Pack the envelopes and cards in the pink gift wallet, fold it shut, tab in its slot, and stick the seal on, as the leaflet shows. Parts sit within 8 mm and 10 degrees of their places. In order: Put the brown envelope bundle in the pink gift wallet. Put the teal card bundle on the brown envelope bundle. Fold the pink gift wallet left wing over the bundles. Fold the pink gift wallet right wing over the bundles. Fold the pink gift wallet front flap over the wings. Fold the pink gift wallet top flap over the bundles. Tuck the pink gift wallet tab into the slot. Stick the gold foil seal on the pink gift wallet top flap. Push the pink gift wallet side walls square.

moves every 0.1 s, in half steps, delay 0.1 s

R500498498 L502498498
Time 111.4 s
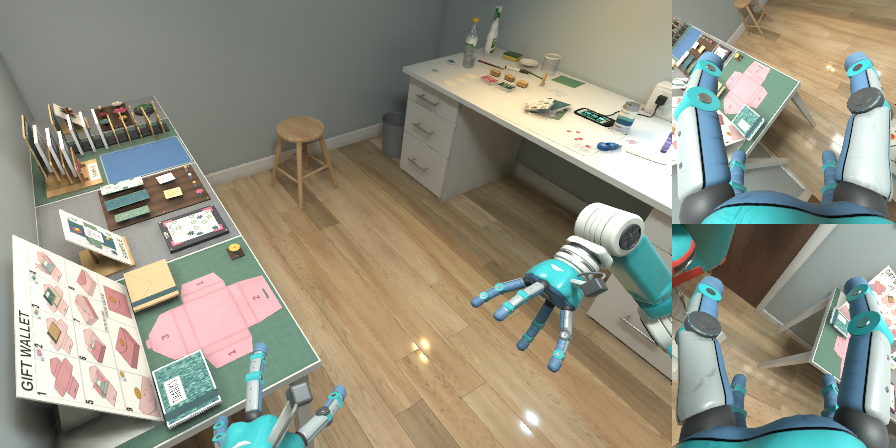C542 R567645344432555452449511585126t500427623i572500623m500572623r428500623e655667364 L484629306507556582595472511126t500573623i573500623m500427623r427500623e441650229

B502500499
B506500498
B512500495
R500498502 L498498502 B518500492
B524500488
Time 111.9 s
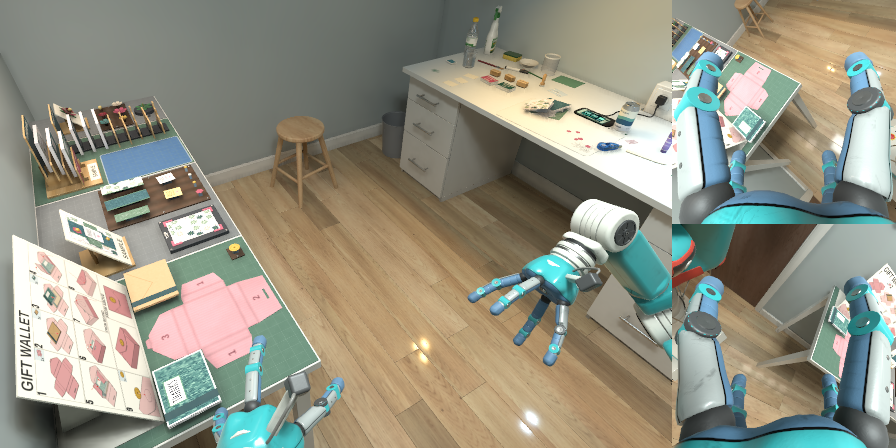C542 R566645349431555452450512586126t500427623i572500623m500572623r428500623e654667368 L483629312508557582596472510126t500573623i573500623m500427623r427500623e439650235

B530499487
B535498486
B541498486
B546497487
B551497486
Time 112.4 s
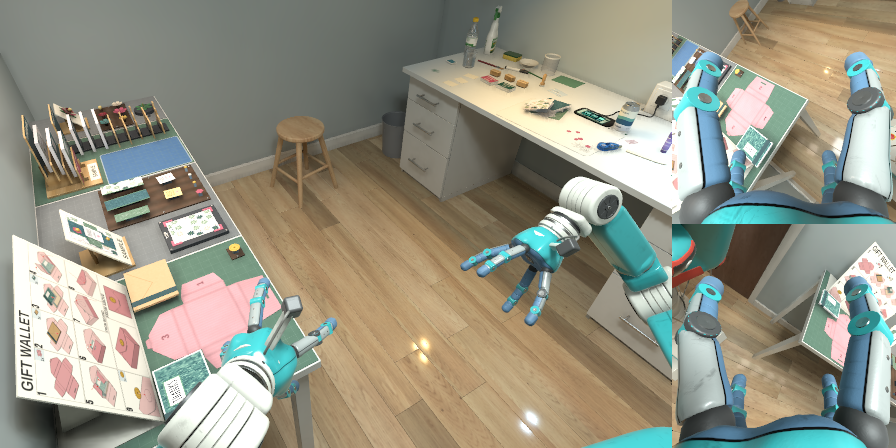C542 R567645369428555457456512589126t500427623i572500623m500572623r428500623e655667382 L481629338513556581596472503126t500573623i573500623m500427623r427500623e432650264

B555496487
B559496486
B563496486
B566495488
B568495488
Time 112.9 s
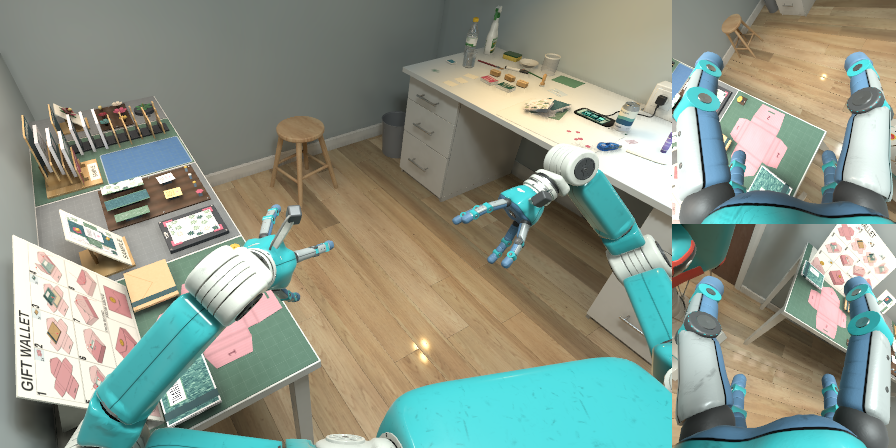C542 R569645402424555464465512593126t500427623i572500623m500572623r428500623e658667406 L480629379522556580596472494126t500573623i573500623m500427623r427500623e425650311

B570495490
B572495491
B574495490
B575495490
B575495490
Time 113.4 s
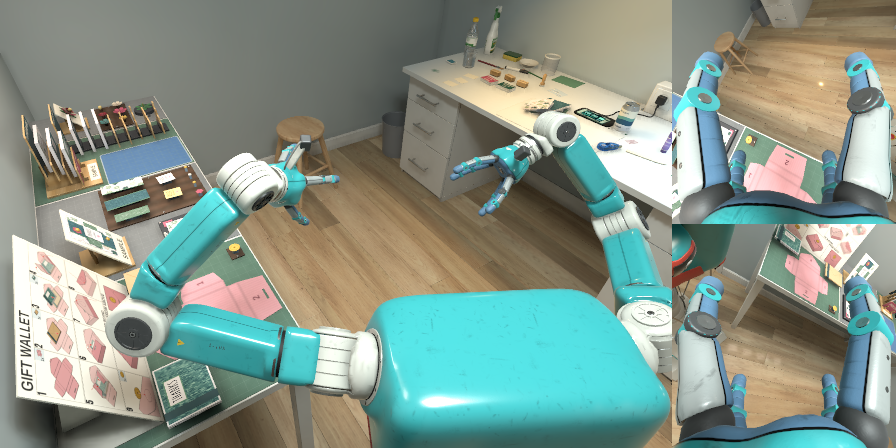C542 R574645440421555472475512596126t500427623i572500623m500572623r428500623e664667436 L484629427530557577595472484126t500573623i573500623m500427623r427500623e422650365

B574495491
B574495492
B573495493
B570496494
B568496495
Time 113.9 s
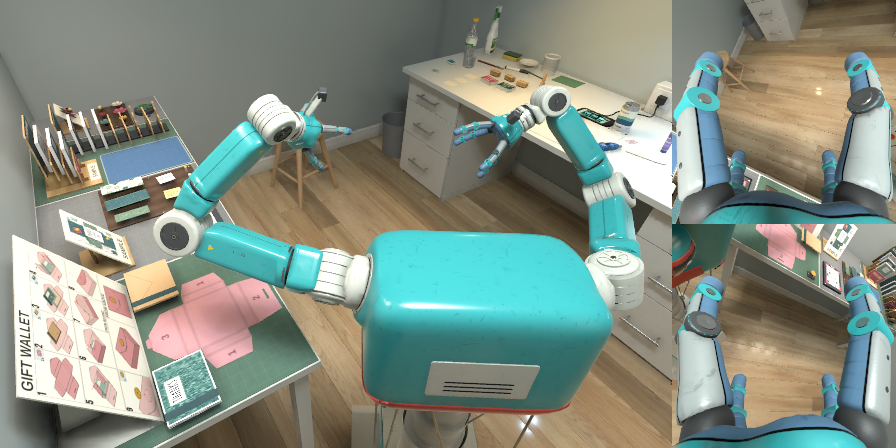C542 R583645478419555480484512598126t500427623i572500623m500572623r428500623e672667464 L492629474537557573593472474126t500573623i573500623m500427623r427500623e424650419

B565496495
B562496497
B558496499
B554496501
B548495503
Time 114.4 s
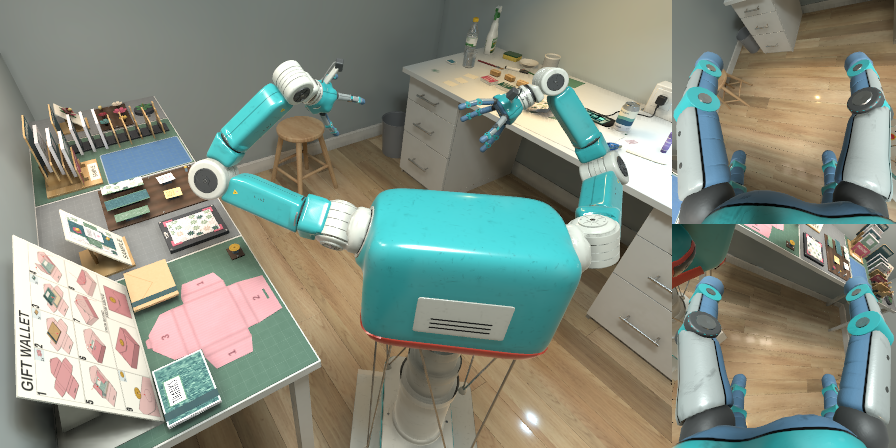C542 R594645508417555487493512599126t500427623i572500623m500572623r428500623e680666487 L502629512543557570590472467126t500573623i573500623m500427623r427500623e429650462

B543495506
B539495509
B533495511
B527495512
B521495514
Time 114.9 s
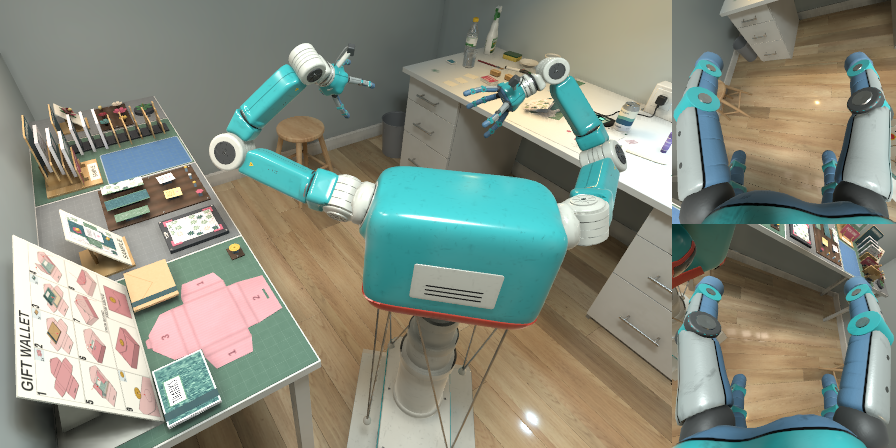C542 R600645525417555491497512599126t500427623i572500623m500572623r428500623e686666500 L509629534547557568588472463126t500573623i573500623m500427623r427500623e434650487

B515495516
hold
B503495514
B502496509
B503496511
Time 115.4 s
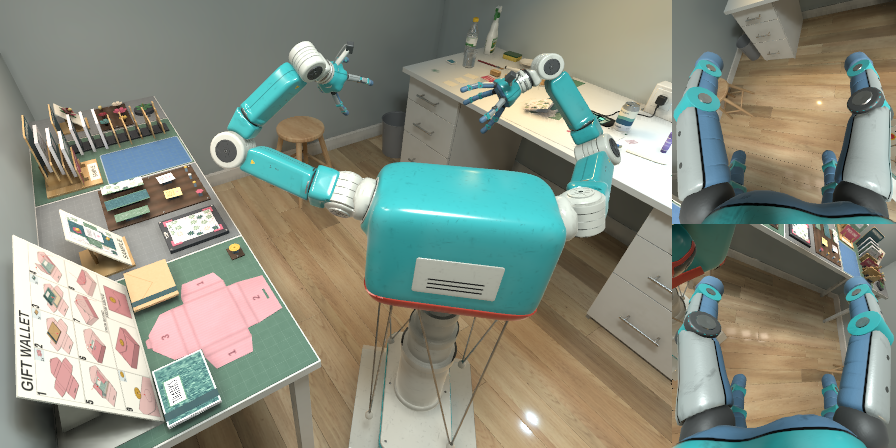C542 R598644529417555489494511599126t500427623i572500623m500572623r428500623e685666507 L507629534544556570590472465126t500573623i573500623m500427623r427500623e434650486

B503497517
B503497525
L499496494 B504498529
B505499534
B505500541
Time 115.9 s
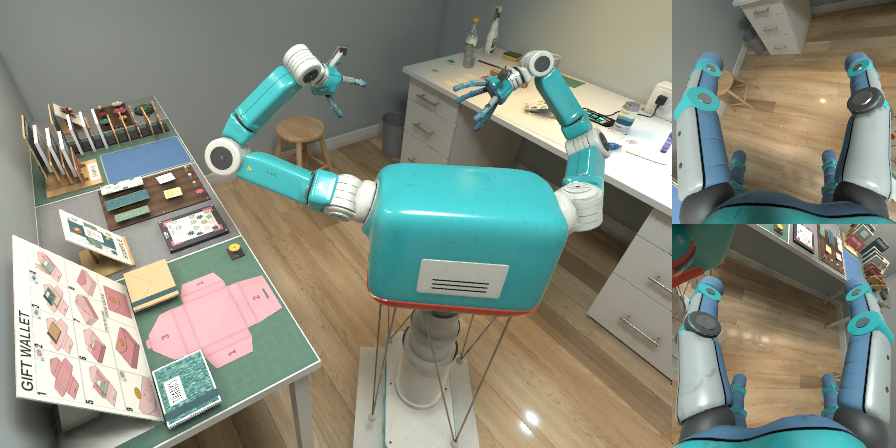C542 R592645532418555482486511598126t500427623i572500623m500572623r428500623e680667517 L501629530538557573592472473126t500573623i573500623m500427623r427500623e431650476

R498498500 L498498498 B506501547
B507502549
B507504554
B507505559
B508507561
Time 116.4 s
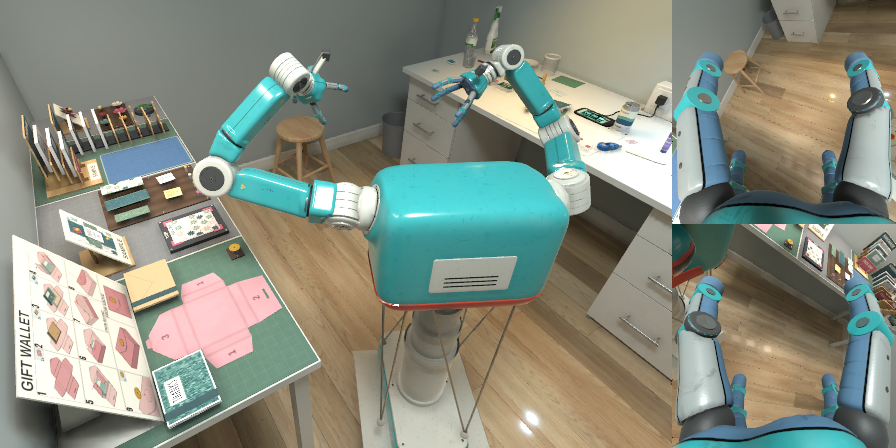C542 R576645537423555467468512594126t500427623i572500623m500572623r428500623e665666539 L486629517524556579596472491126t500573623i573500623m500427623r427500623e429650451

R498498498 B509509562
B509511564
B509513563
L500498498 B509515560
B509518559
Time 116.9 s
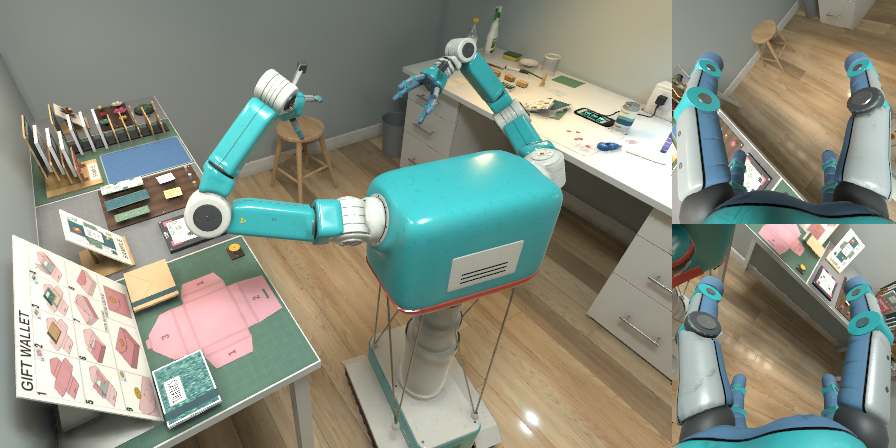C542 R550644539436555446442511581126t500427623i572500623m500572623r428500623e635666567 L470629495501556583594472518126t500573623i573500623m500427623r427500623e433650416

B508520560
B507522560
B507525561
B507528563
B508530565
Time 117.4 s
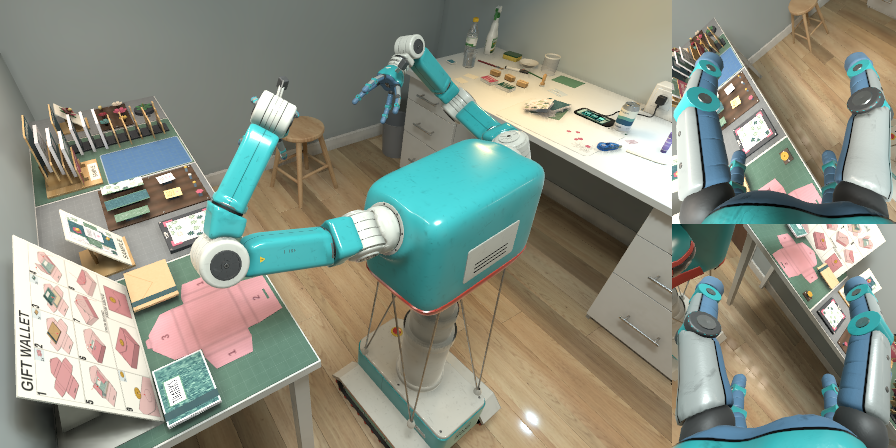C542 R523645535455555430421512560126t500427623i572500623m500572623r428500623e596666587 L460629468476557579585472546126t500573623i573500623m500427623r427500623e449650382

B509533565
B510536564
B512538564
L500498498 B514541564
B516543564
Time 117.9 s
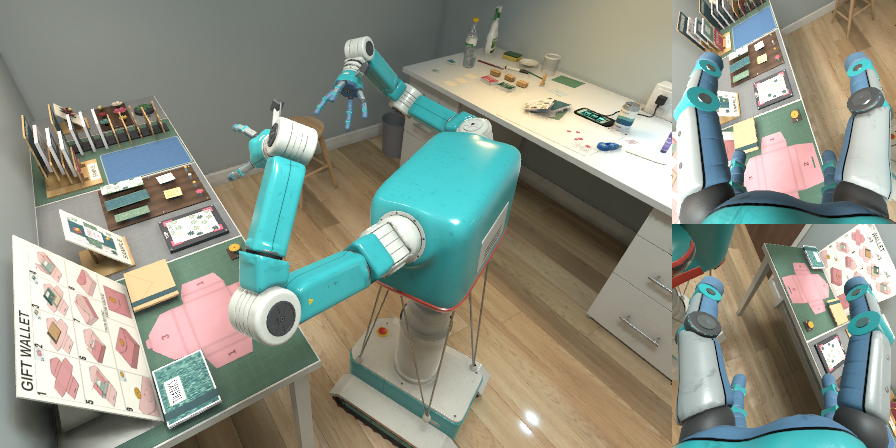C542 R499644521479555419406511532126t500427623i572500623m500572623r428500623e552666593 L459629438453556568566472570126t500573623i573500623m500427623r427500623e475650353

B516545563
B516547561
R500498500 B515549558
B514551556
B514553553
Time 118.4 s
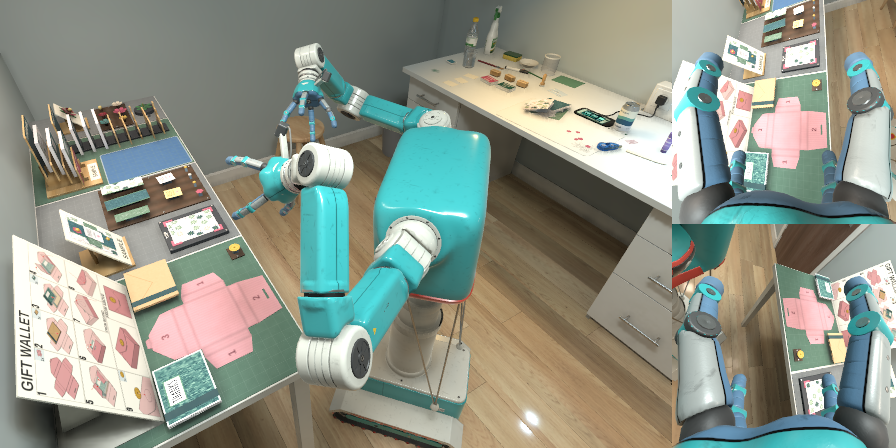C542 R478645502504555416401512503126t500427623i572500623m500572623r428500623e507666587 L464629411435557550542472586126t500573623i573500623m500427623r427500623e506651335

B514555549
L498498500 B512557547
B511558544
B510561538
B510562534
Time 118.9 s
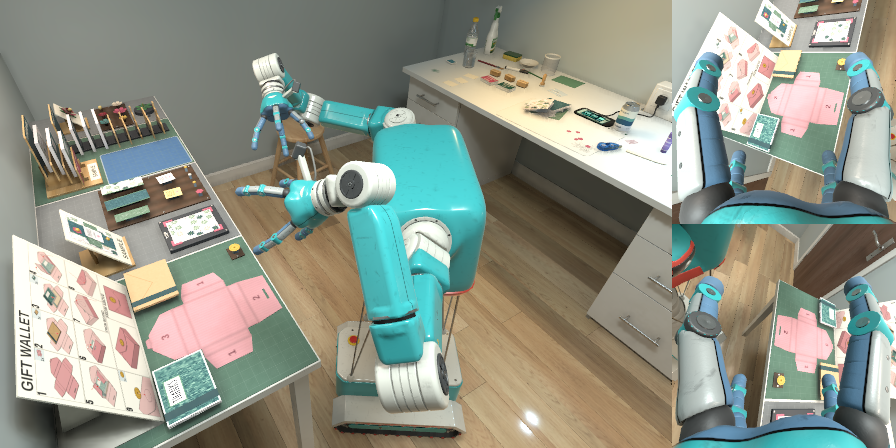C542 R464645483524555420403512479126t500427623i572500623m500572623r428500623e472666572 L474629392424556533520472594126t500573623i573500623m500427623r427500623e532651328

B509564531
B507565526
L500498500 B506567521
B505569515
B504570511
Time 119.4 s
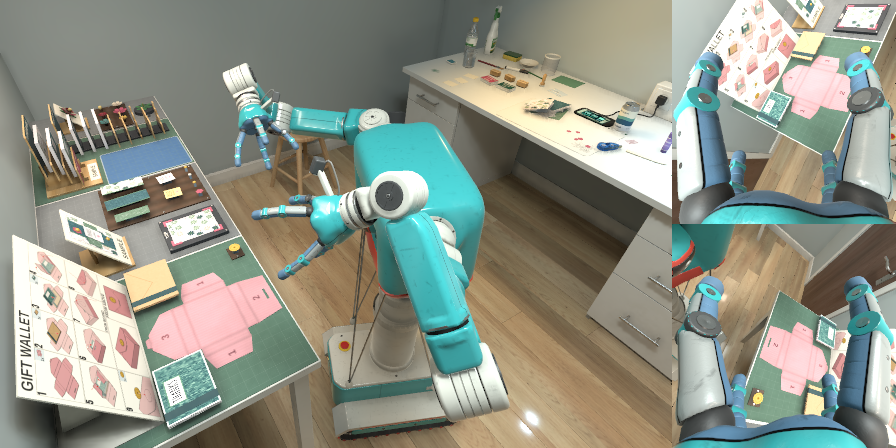C542 R457645469537555425408512463126t500427623i572500623m500572623r428500623e450666558 L482629380420556520504472596126t500573623i573500623m500427623r427500623e550650327

L500498500 B502571505
B501572500
B500573494
B499574489
hold
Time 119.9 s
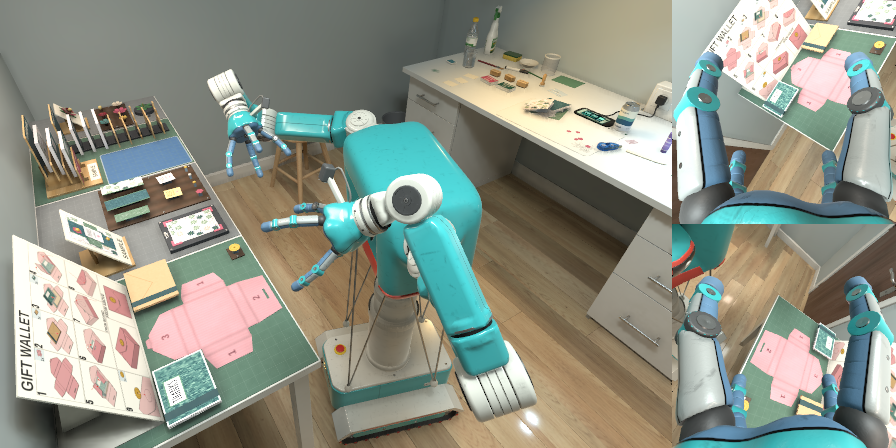C542 R454645463542555428410512457126t500427623i572500623m500572623r428500623e442666552 L484629376419557515498472596126t500573623i573500623m500427623r427500623e556650327

hold
hold
hold
hold
hold
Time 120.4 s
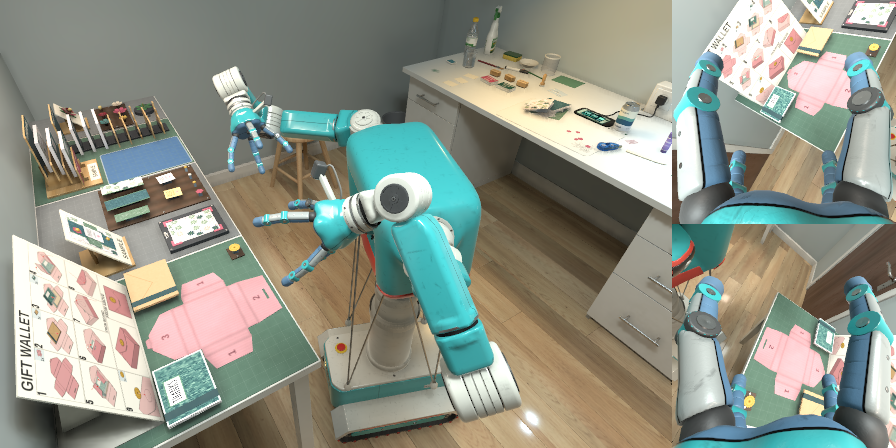C542 R456644463542555428411511457126t500427623i572500623m500572623r428500623e443666551 L486629376419556515498472596126t500573623i573500623m500427623r427500623e557650327

hold
L497498503
hold
hold
R502498498 L502498498 B500500500
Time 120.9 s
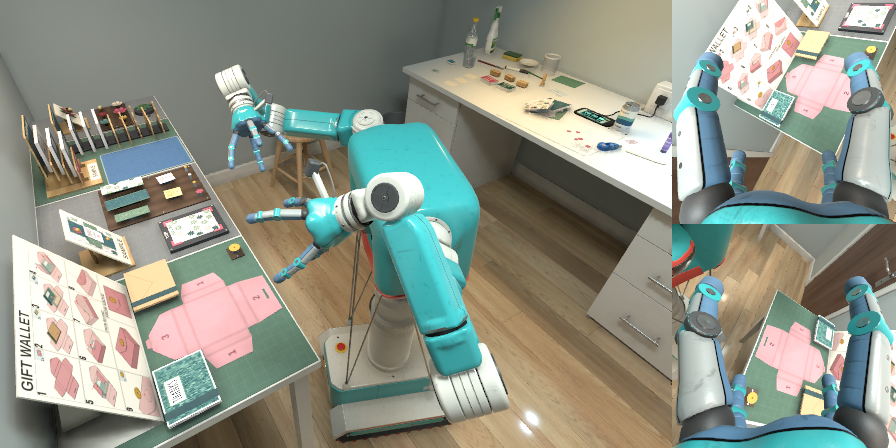C542 R455645468537555425408512463126t500427623i572500623m500572623r428500623e448666557 L480629380420557520504472596126t500573623i573500623m500427623r427500623e549650326

R504488499e500494500 L504492499e498496500
R498476509e502480502 L493478506e498482500
R499464494500500500500e502468491 L505462497e500470500
R516442490e503456485 L523446491e502460502
R506452499e504458491 L506450499e504460501
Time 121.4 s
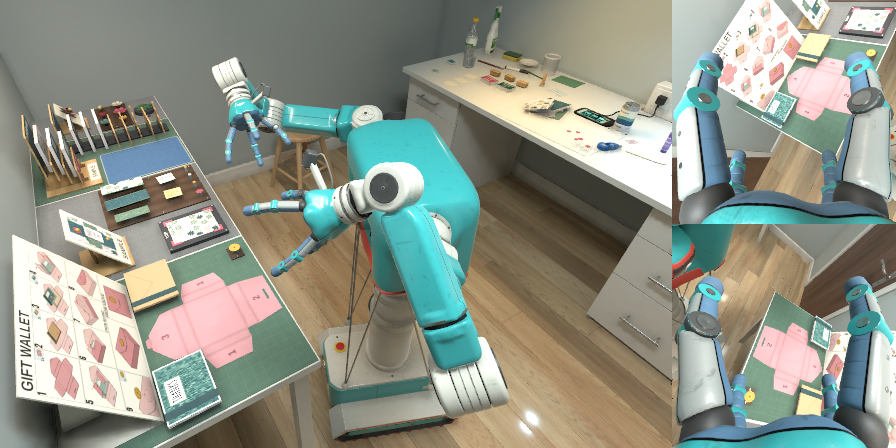C542 R455637468537555425408511463126t500427623i572500623m500572623r428500623e448660556 L480621380420556520505472596126t500573623i573500623m500427623r427500623e547644327

R495462503e504464499 L492460502e504462501
R498468500e504470499 L496468499e500470500
R504468499e504472499 L504468499e500472498
R504460501e504464499 L502460502e502464500
R500462500e504464499 L500462502e502464500
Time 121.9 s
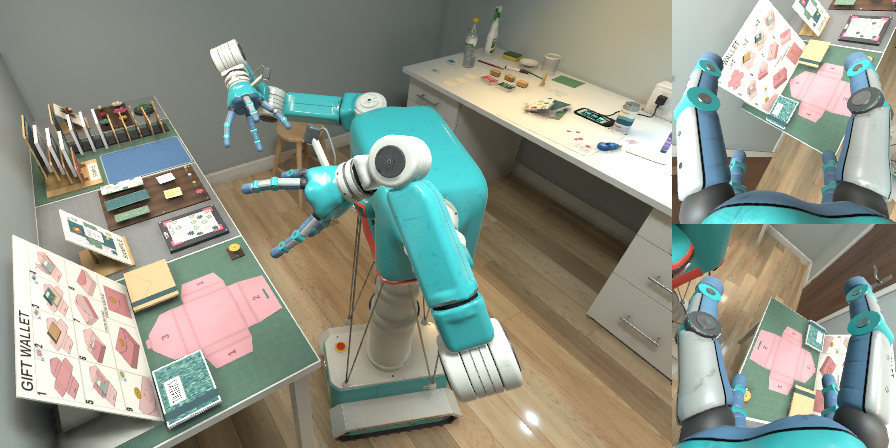C542 R455627468537555425408511463126t500427623i572500623m500572623r428500623e450650556 L479611380420557520505472596126t500573623i573500623m500427623r427500623e548634327

R500464500e504466499 L500462500e502464500
R500462500e504464499 L500462500e500464500
R500466502e504470499 L500466500e496470499
R500480500e502482500 L500480500e493486497
L500494500e493498497
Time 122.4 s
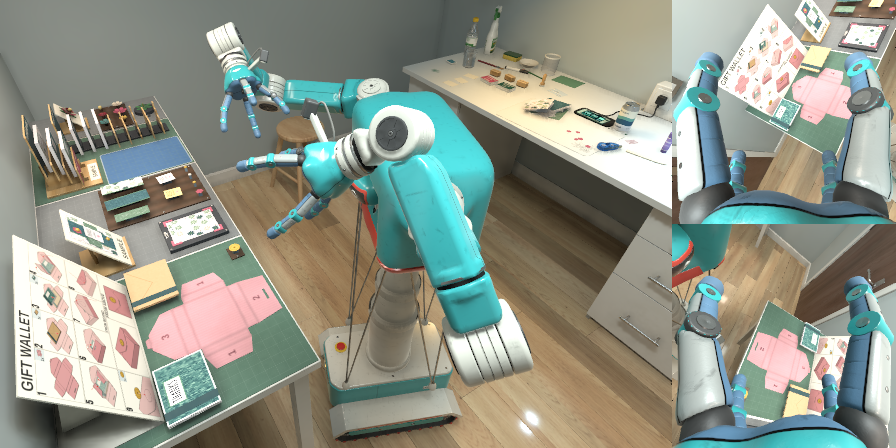C542 R455619468537555425408511463126t500427623i572500623m500572623r428500623e451642556 L479603380420556520505472596126t500573623i573500623m500427623r427500623e548625327

hold
hold
hold
R502496502 L502496502
L501498506504502499500
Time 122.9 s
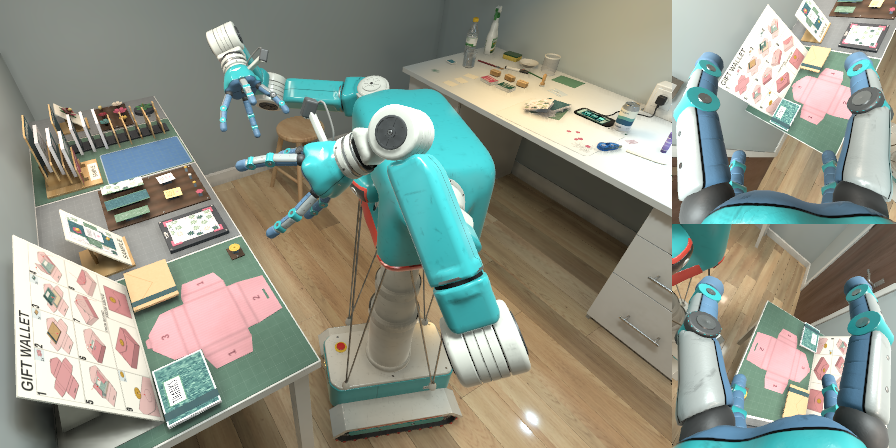C542 R454619468537555425408511463126t500427623i572500623m500572623r428500623e451642556 L478604380420557520505472596126t500573623i573500623m500427623r427500623e548626327

L499498515510504498500
L497498523516508499500
L497498533522510499500
L497498542528514496500e491510498
L497496550535516492500e494506499
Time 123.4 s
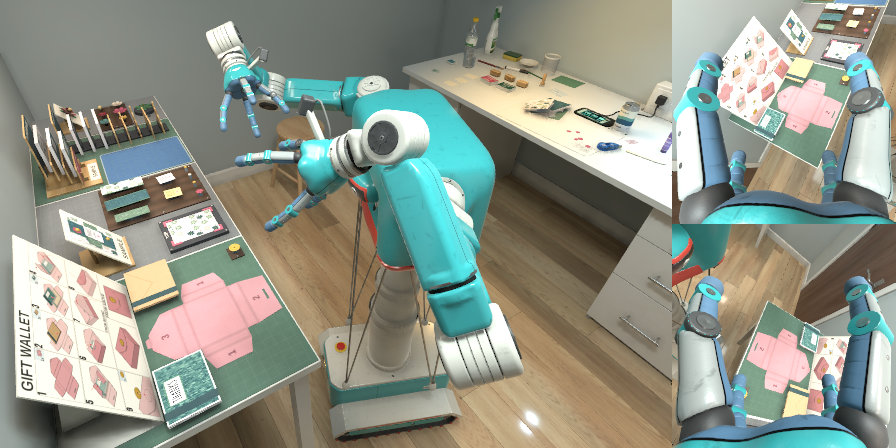C542 R454619468537555425408511463126t500427623i572500623m500572623r428500623e451642556 L478604387424554536511456589126t500573623i573500623m500427623r427500623e546627326

L498492558543518491500e487512499
R502498500 L501488561549518489500e481520498
L504480565556520486500e477522499
L506472566563522480500e480516500
L510464565568522475500e478518501
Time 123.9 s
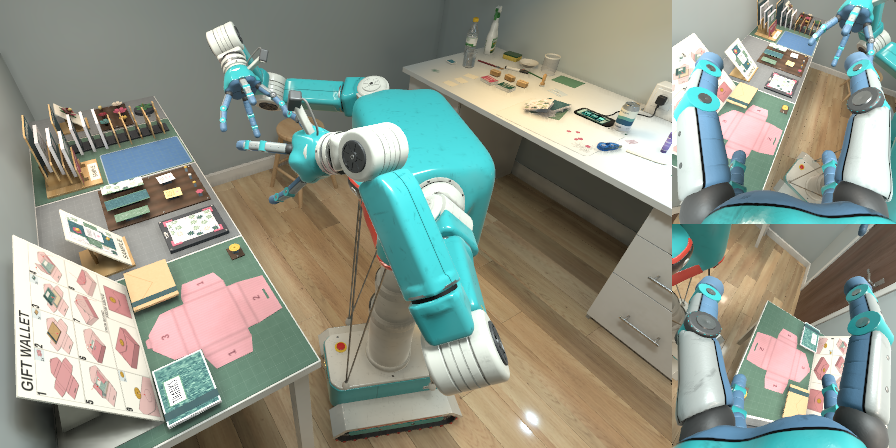C542 R454619468537555425408511463126t500427623i572500623m500572623r428500623e451642556 L478600405440537571516418556126t500573623i573500623m500427623r427500623e541631326

L511456559573522470500e474522502
L507446552578524462500e470522503
L502438538581524458500e468526503
L495434526583522451500e468526505
L486432511586522444500e468524505
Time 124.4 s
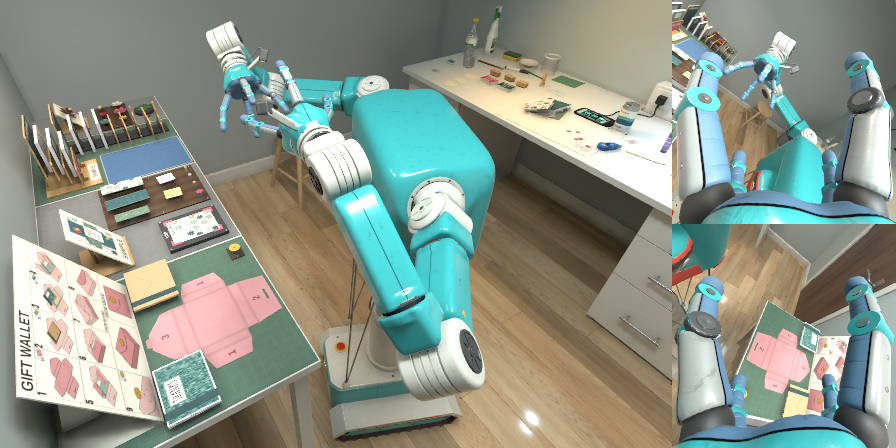C542 R454619468537555425408511463126t500427623i572500623m500572623r428500623e451642556 L480584418464493593483402486126t500573623i573500623m500427623r427500623e534637327

L471434498589522438500e470524504
L453442484590520433500
L436456471588520427500
L420474464588520423500
L406496461585516420500
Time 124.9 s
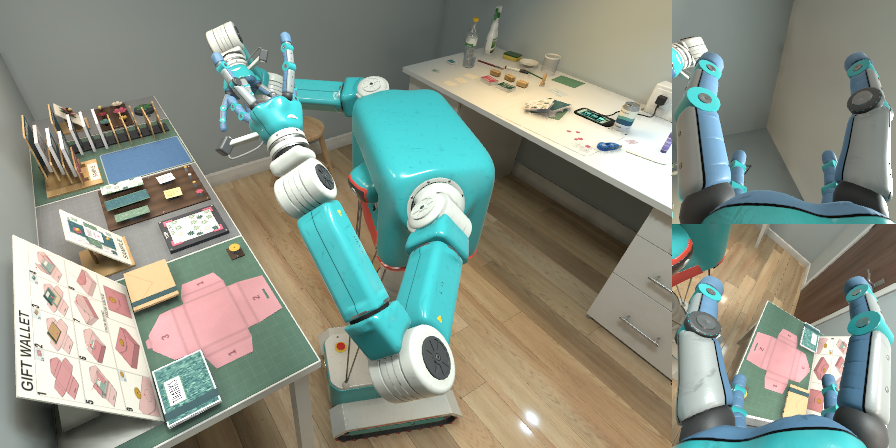C542 R455619468537555425408511463126t500427623i572500623m500572623r428500623e451642556 L465570412459445573428471437126t500573623i573500623m500427623r427500623e524643329

L396524464582514416500
L392550466580510415500
L392574473574504416500
L400594481568500418500
L414610490560494419500
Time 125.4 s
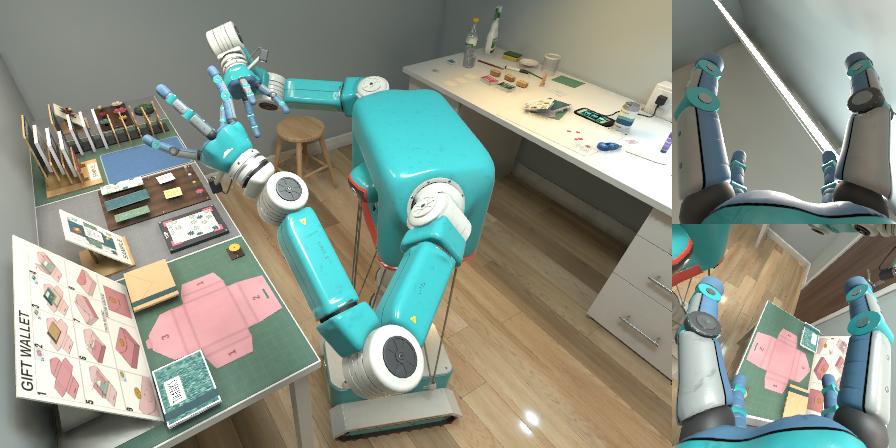C542 R454619468537555425408511463126t500427623i572500623m500572623r428500623e451642556 L435586403420454538441570459126t500573623i573500623m500427623r427500623e515648334

L430620497551490423500e467512519
L447624501543488427500e471504519
L464628506537484428500e468506521
L480630511530482432500e468508521
L495624513523482436500e470508521
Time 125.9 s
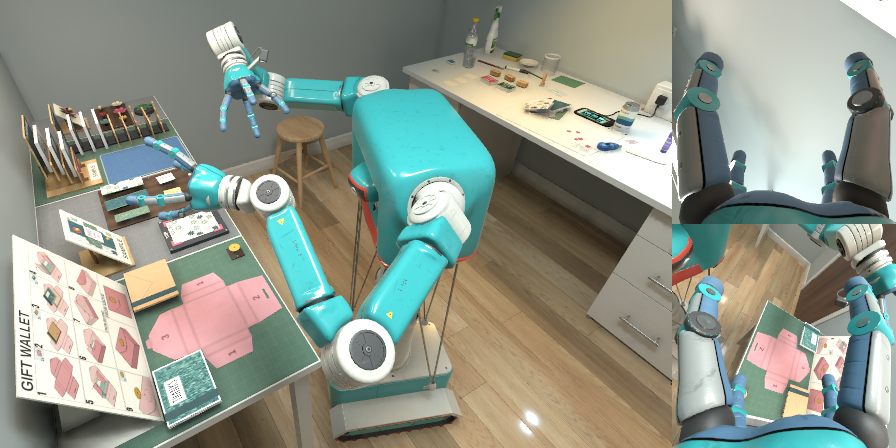C542 R454619468537555425408511463126t500427623i572500623m500572623r428500623e451642556 L420623404402507518506599491126t500573623i573500623m500427623r427500623e506652339

L509616512517480439500e472506521
L521606510510480444500e476504520
L529598510507480449500e477504517
L534584507504482454500e479504517
L536572504499484459500e481504516
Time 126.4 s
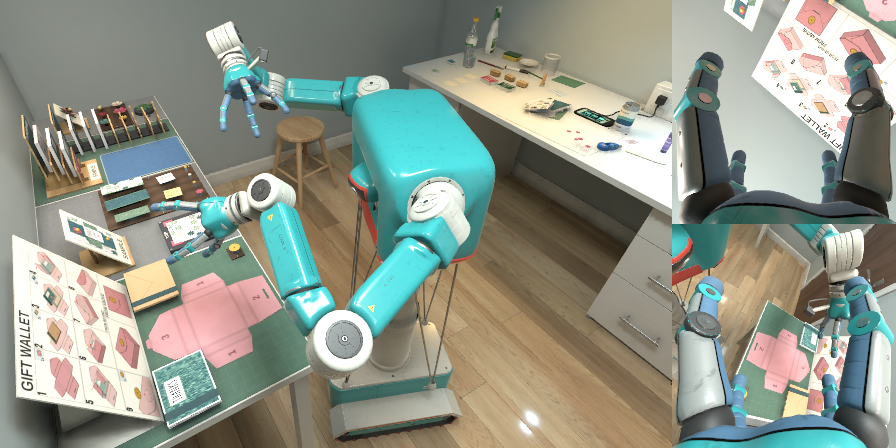C542 R454619468537555425408511463126t500427623i572500623m500572623r428500623e451642556 L426653406416553504554584506126t500573623i573500623m500427623r427500623e500653344

L537560502496484464500e483502516
L535548502496486470500e485502514
L531538501497488476500e488502511
L526530498496490480500
L522518499497494484500
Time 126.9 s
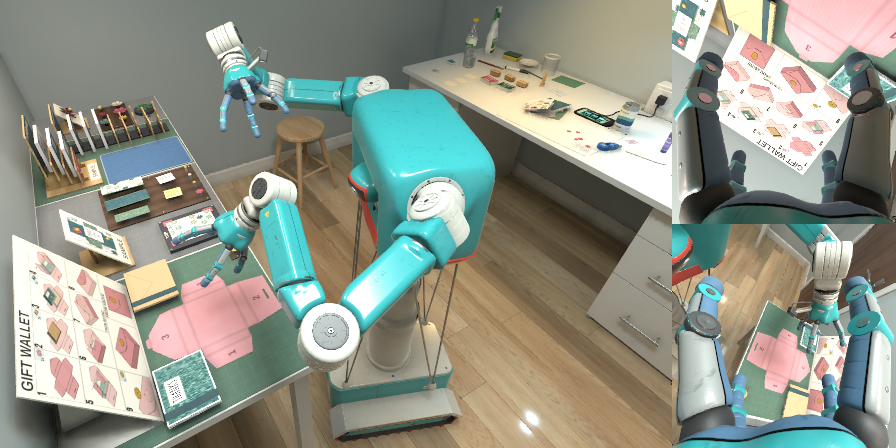C542 R454619468537555425408511463126t500427623i572500623m500572623r428500623e451642556 L435667406433573492573568511126t500573623i573500623m500427623r427500623e496654348

L516510500498496490500
L508504500499498494500
hold
L502498500
hold
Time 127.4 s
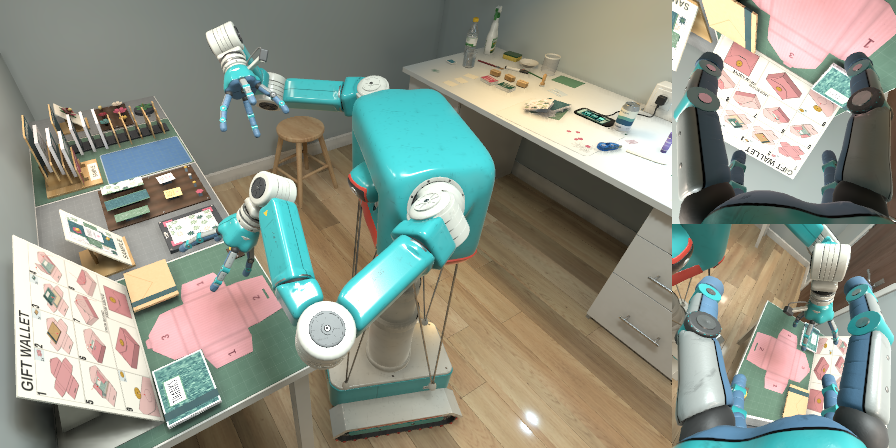C542 R454619468537555425408511463126t500427623i572500623m500572623r428500623e451642556 L437669406437577490576564512126t500573623i573500623m500427623r427500623e495654348

hold
hold
hold
L502494502
L504494501
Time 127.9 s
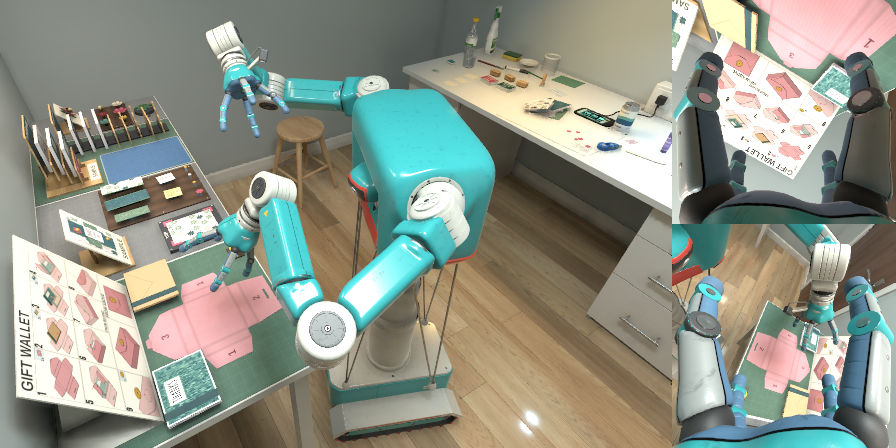C542 R454619468537555425408511463126t500427623i572500623m500572623r428500623e451642556 L437669406437577490576564512126t500573623i573500623m500427623r427500623e495654348

hold
hold
R501496506 L501496504
B502502505
L501498504 B506502517
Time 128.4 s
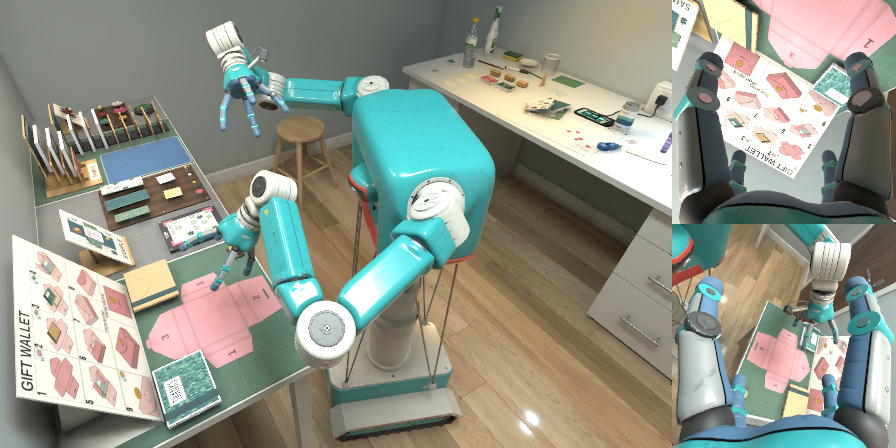C542 R454619469537555425408511463126t500427623i572500623m500572623r428500623e450642556 L437668406437577490576564512126t500573623i573500623m500427623r427500623e495654349

B511503533
R501500496 L501498496 B515504544
R499500494 B519506550
B523508554
B525509553
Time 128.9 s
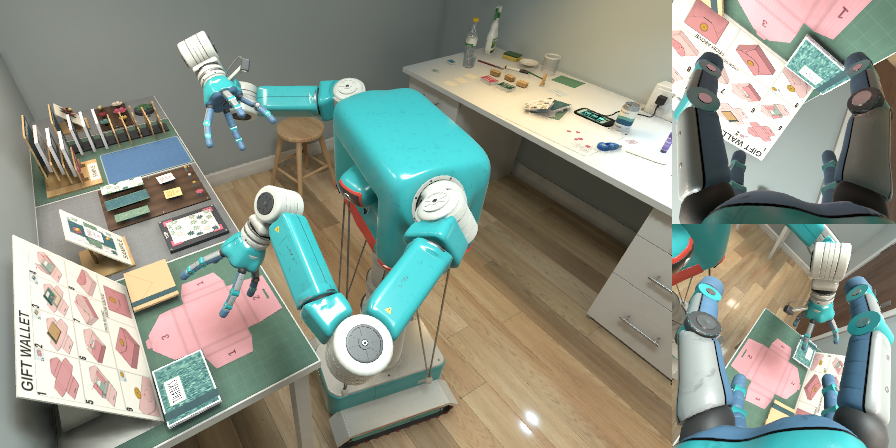C542 R448619448552555434418511444126t500427623i572500623m500572623r428500623e425642533 L444668383440577477572564528126t500573623i573500623m500427623r427500623e513654339

L500500498 B524511550
B522513546
B520516537
B516518526
B511520514
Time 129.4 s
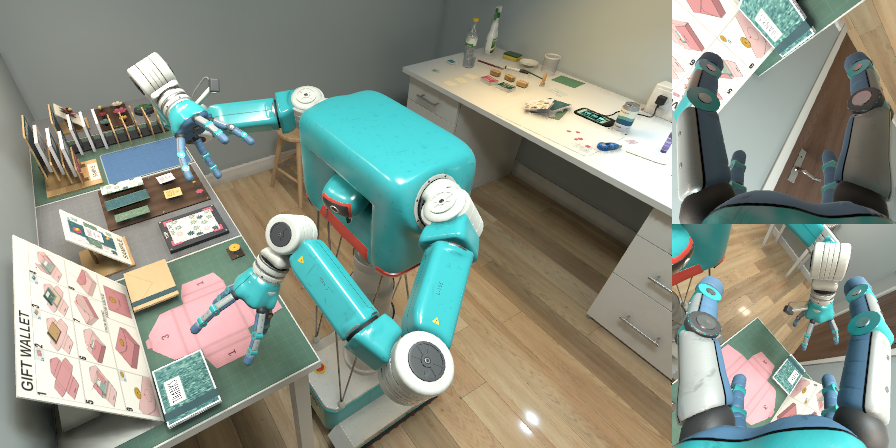C542 R443619423566555449433511426126t500427623i572500623m500572623r428500623e401642500 L455669359447577464563564544126t500573623i573500623m500427623r427500623e532654333

B506521499
L504494507
L503494505498500500500
R503496503
R502498500
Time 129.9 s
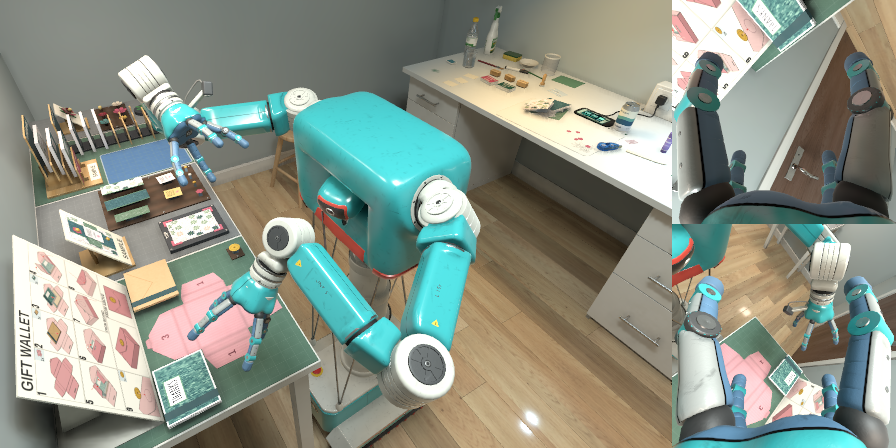C542 R442619424566555448433511427126t500427623i572500623m500572623r428500623e401642501 L453668360447577464563564543126t500573623i573500623m500427623r427500623e530654332

hold
hold
hold
hold
hold
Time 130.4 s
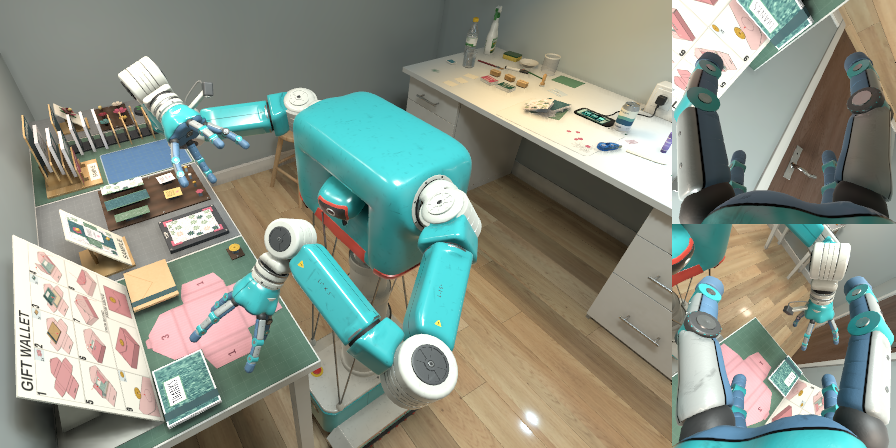C542 R442619423566555448433511426126t500427623i572500623m500572623r428500623e400642500 L454668359447577463563564544126t500573623i573500623m500427623r427500623e531654333

hold
Li501500500r499500500 B500500500
Li506500497r494500497
Li512500494r488500494
Li515500491r485500491
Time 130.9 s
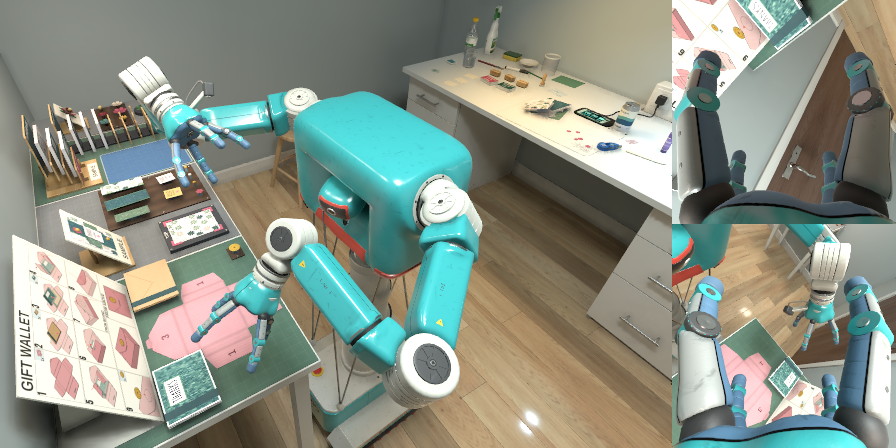C542 R442619423566555449433511426126t500427623i572500623m500572623r428500623e400642500 L454668359447577463563564544126t500573623i578500621m500427623r422500621e531654333

Li514500491r486500491
L500498502i512500491r488500491
R503496503
L500496502i506500496r494500496
hold
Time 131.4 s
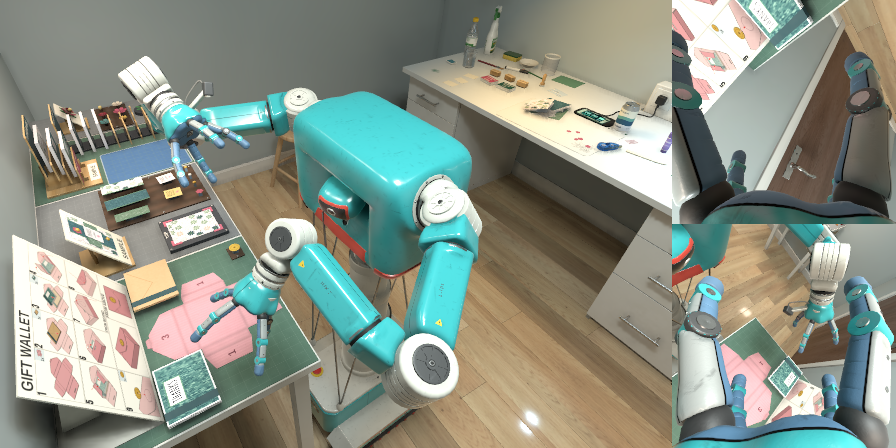C542 R442619423566555449433511426126t500427623i572500623m500572623r428500623e400642500 L453668359447577463563564544126t500573623i594500610m500427623r406500610e531654333

Ri501500500r499500500
R502498502i506500497r494500497
Ri512500494r488500494
Ri515500491r485500491
Ri515500491r485500491
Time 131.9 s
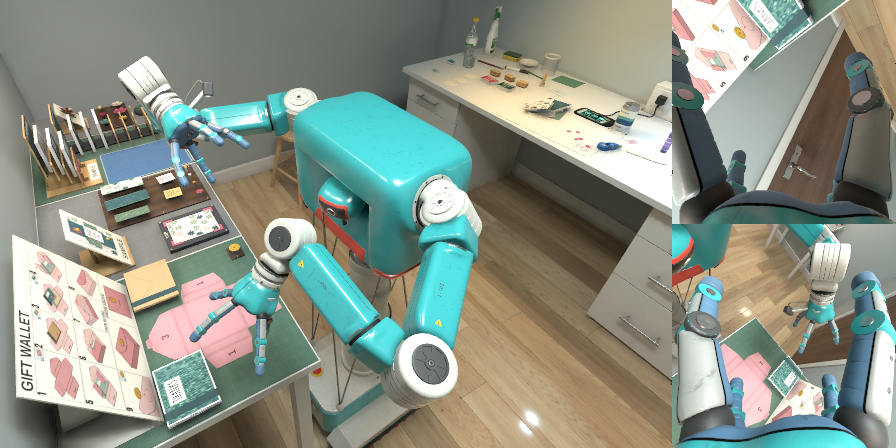C542 R442619423566555448433511426126t500427623i582500618m500572623r418500618e400642500 L453668359447577463563564544126t500573623i596500609m500427623r404500609e531654333

Ri513500491r488500491
Ri509500493r491500493
hold
R502498500 L504498499
R490508502503500503500t500504500m500497500 L494506501503500495500t500496500m500504500
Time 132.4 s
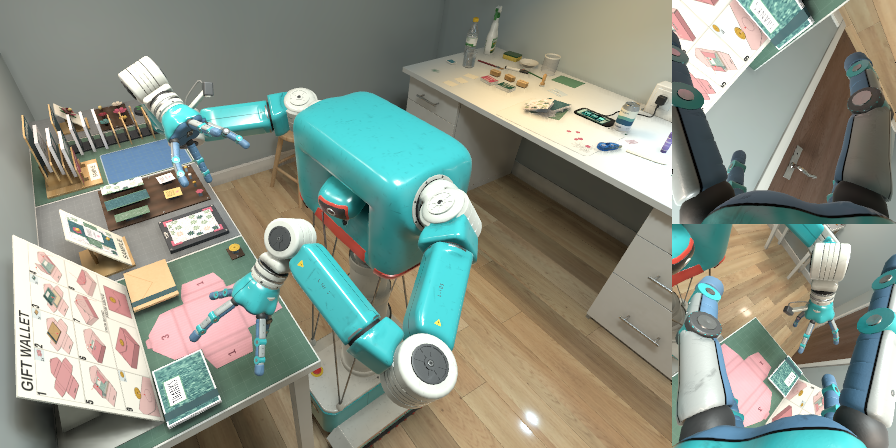C542 R442619423566555448433511426126t500427623i594500611m500572623r407500611e400642500 L453668359447577463563564544126t500573623i596500609m500427623r404500609e531654333

R461538509512502510500t500504501m500494502r498500498 L468526505511502483500t500495501i499500501m500507502r501500501
R432562517520504516500t500501500m500499500r497500497 L444544508517504474500t500499500i500500499m500501500r500500499
R422572519523506520500t500502501m500497501r497500498 L437550510520504469500t500498501i500500499m500503501r500500499
R424572519523506522500t500507502i501500499m500490503r499500499 L440552507520502469500t500493502i498500502m500510503r502500502
R428572518523506522500t500501500i502500498m500501500r497500497 L444552506518502469500t500499500i501500499m500501500r499500499
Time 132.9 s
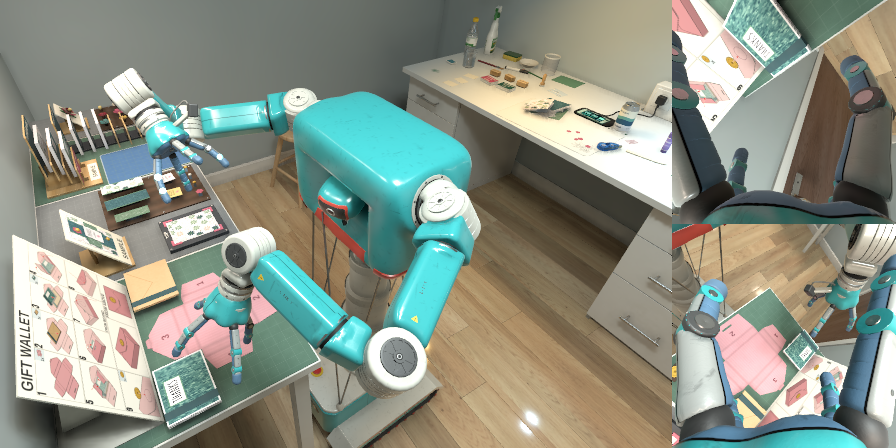C542 R425636427555571457429513431121t500433624i594500611m500567625r406500610e399643506 L440680361466591477577541550120t500567624i595500609m500434625r405500609e517656339

R426572518521506520500t500503500m500495501r499500499 L448554507518504469500t500496500i499500501m500506501r501500501
R424572517521506520500t500497499i503500497m500505498r498500498 L456560506520504469500t500503499i500500499m500496499r500500499
R426572516523506522500t500503501i502500498m500496501r501500501 L464564502520504471500t500496501i501500499m500505501r499500499
R432574515521506522500t500499499i503500497m500504498r499500499e497488515 L471566500520504471500t500503499m500495498
R437576514521508522500t500498499e498488517 L480554500517502476500
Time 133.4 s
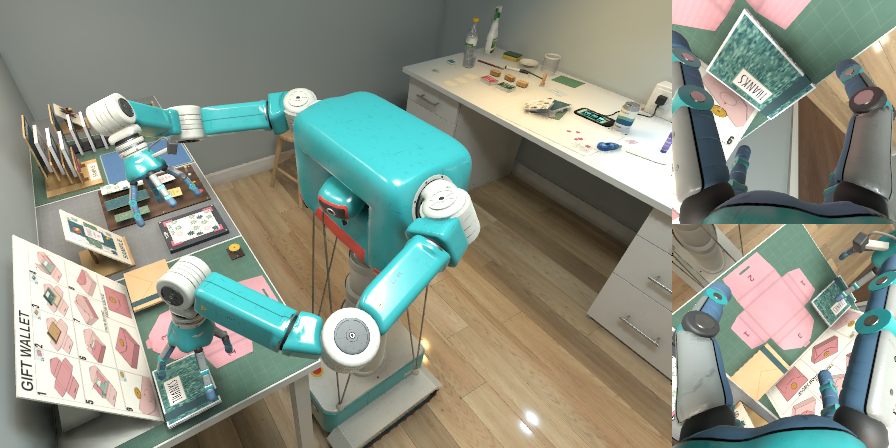C542 R405657431538588471423513438117t500435625i593500612m500565625r405500609e399643510 L429698362494600496586507551114t500565625i593500612m500437625r407500612e502658351

R444578514519508522500e499504506 L490528502510500488500
R451582511519508522500e500512502 Li503500497r497500497
R459586509519508522500e502520498
R463588510519508522500e502524491
R469590507519508522500e504526489
